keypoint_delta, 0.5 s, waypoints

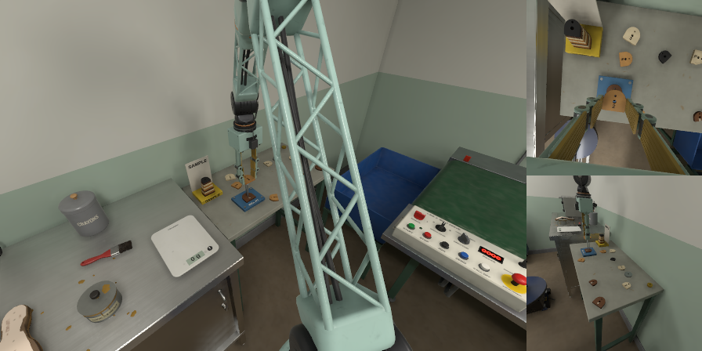R -71 625 825, 0 100 0, 75 0 66, 56. Camera 779, 0 60 80, 100 0 0

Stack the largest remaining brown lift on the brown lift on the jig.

R499509501506501504494501495
